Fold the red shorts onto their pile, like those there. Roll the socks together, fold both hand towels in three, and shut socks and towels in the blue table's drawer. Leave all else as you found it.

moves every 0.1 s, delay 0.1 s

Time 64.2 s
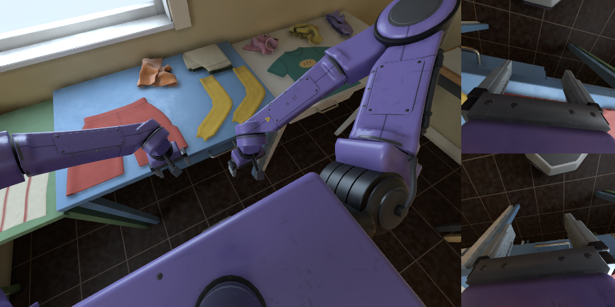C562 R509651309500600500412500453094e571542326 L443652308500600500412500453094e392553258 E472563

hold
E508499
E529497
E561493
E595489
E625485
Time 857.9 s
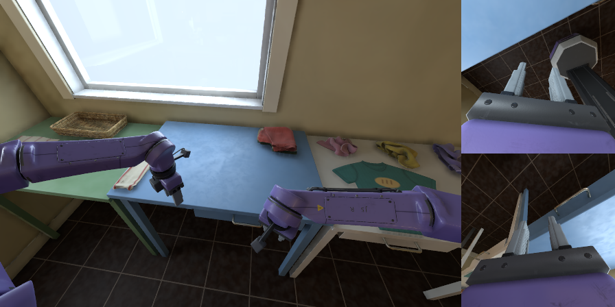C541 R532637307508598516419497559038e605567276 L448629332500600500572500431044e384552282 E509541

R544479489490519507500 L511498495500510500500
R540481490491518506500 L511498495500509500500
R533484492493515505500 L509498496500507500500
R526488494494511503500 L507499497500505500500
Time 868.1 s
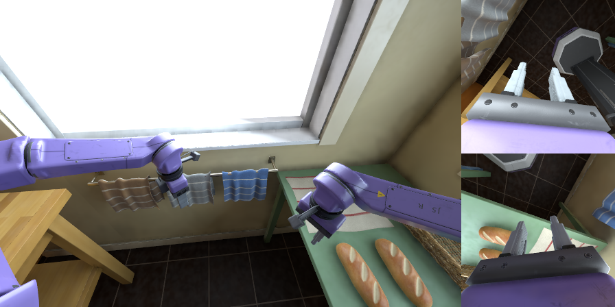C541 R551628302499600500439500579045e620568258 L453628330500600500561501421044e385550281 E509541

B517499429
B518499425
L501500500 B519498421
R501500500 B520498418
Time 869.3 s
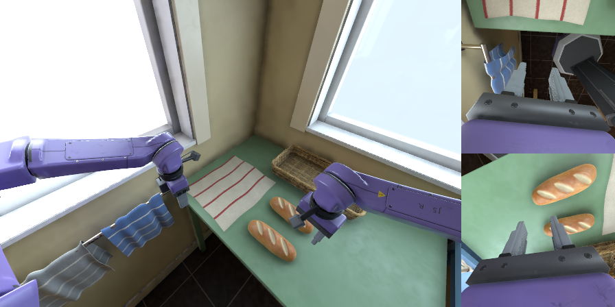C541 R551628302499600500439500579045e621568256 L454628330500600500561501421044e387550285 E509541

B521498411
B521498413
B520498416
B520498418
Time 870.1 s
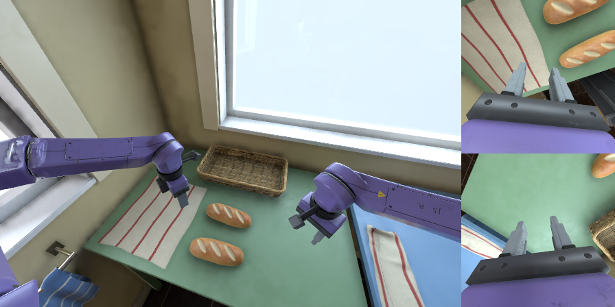C541 R551628302499600500439500579045e621568256 L454628330500600500561501421044e387550284 E509541

B515498438
B513498443
B512498448
B511498454
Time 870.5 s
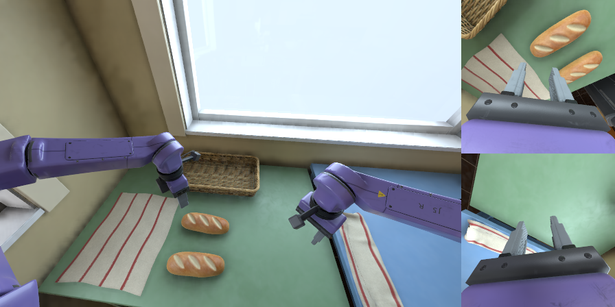C541 R551628302499600500439500579045e620568257 L454628330500600500561501421044e385550282 E509541

L499499499 B510499459
R499500500 B508499466
B506499471
B505499477
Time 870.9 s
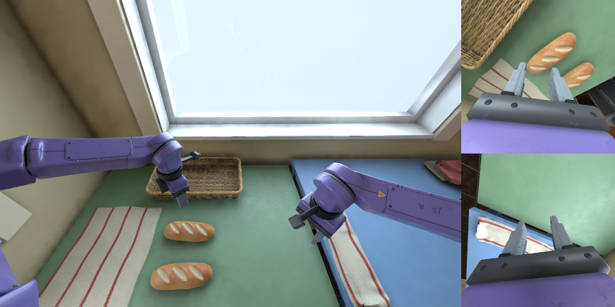C541 R551628302499600500439500579045e621568256 L453628330500600500561501421044e386550284 E509541

B504499483
R499500500 L499500499 B502499490
B500499494
B500499488
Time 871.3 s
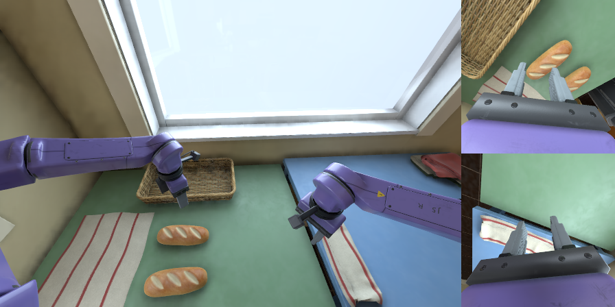C541 R550628302499600500439500579045e620568256 L453628330500600500561501421044e386550284 E509541

B500499475
L501500500 B500499460
R503500500 L503500501 B499499448
B500499438
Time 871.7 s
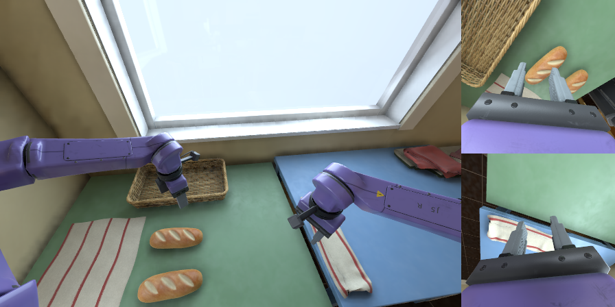C541 R550628303500600500439500579045e621568256 L453628330500600500561500421044e386550284 E509541

B500499430
L501499500 B500499424
B499499421
R501500499 B499499419
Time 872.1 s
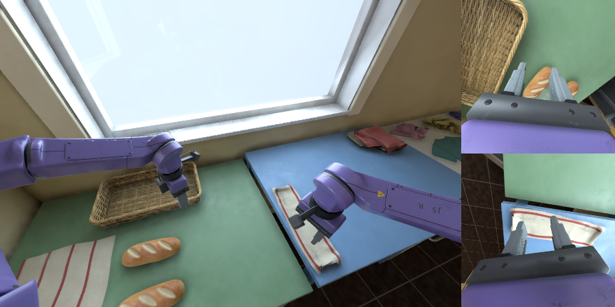C541 R551628302499600500439500579045e621568256 L454628330500600500561500421044e387550284 E509541

R501500499 B499499420
B499499424
B499499431
B499499440
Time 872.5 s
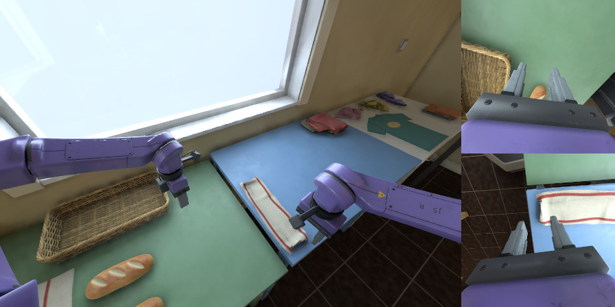C541 R551628302499600500439499579045e621568256 L454628330499600500561501421044e386550285 E509541

B499499450
R499500500 L499500499 B499498463
B499498476
R498500501 L498500499 B499498490
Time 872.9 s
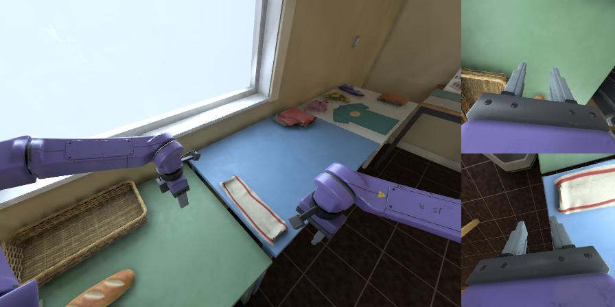C541 R551628302499600500439499579045e620568257 L453628330499600500561501421044e386550284 E509541

hold
hold
L499500500
hold
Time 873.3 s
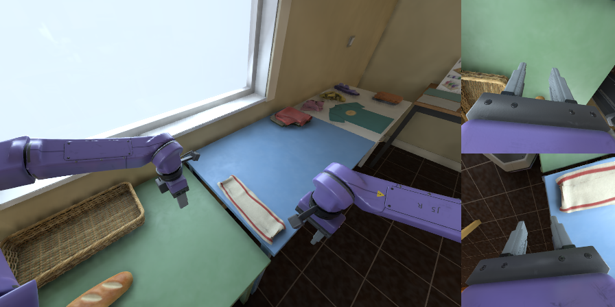C541 R551628303499600500439500579045e621568256 L453628330500600500561501421044e387550284 E509541

hold
R496501500 L506500506 B500500500
R491503500 L512500512
R486505502 L521501522
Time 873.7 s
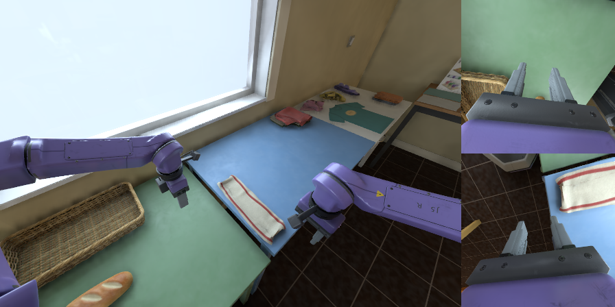C541 R550628303500600500439499579045e620568257 L455628331500600500561501421044e388550286 E509541

R483508503501500501497 L527502530
R480510504 L533503535499500499500
R478512505 L535505539
R479513506 L536506540
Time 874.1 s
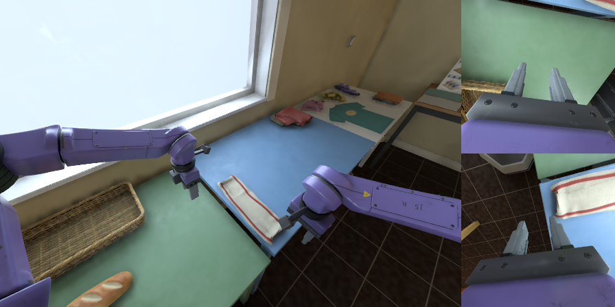C541 R544631304499600501439499579042e618568261 L462628339500600500561500421044e395549292 E509541

R481513507501500501500 L535508540
R483514508 L533509539500500499500
R486514507 L532510537500500498497
R488515508501500501500 L530512535
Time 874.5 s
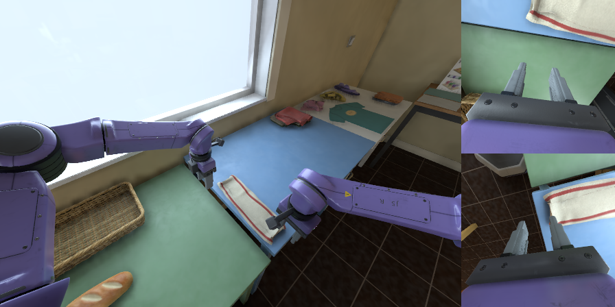C541 R538636306498600502439498579042e613570268 L474631354500600499561499421042e412552303 E509541

R490515508 L528513534500500499500
R492516509502500501500 L525515533500501499500
R495516510 L524516532
R498517512 L522517530499500499500
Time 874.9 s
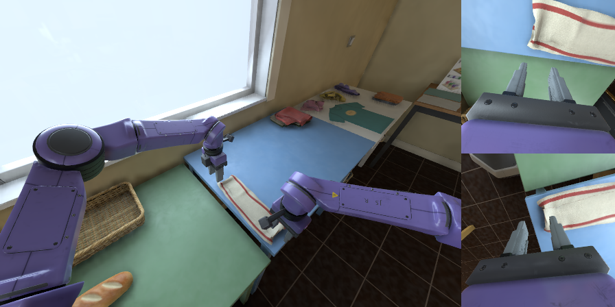C541 R535641309498600503439496579042e611572271 L483636364501600498561497421041e425558308 E509541

R501517513 L520519529
R504518513 L517524525499500499500
R506517513501500501500 L513529522
R506514511 L509528517500500499500
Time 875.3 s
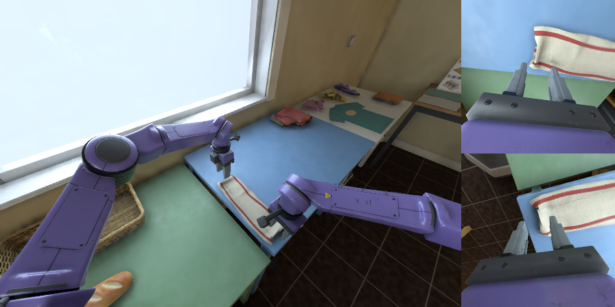C541 R536646313497600503439496579042e610574272 L489643372502600496561495421041e436567311 E509541

R505510509 L506524513500500499500
R504506505 L503515508
R502503503
hold
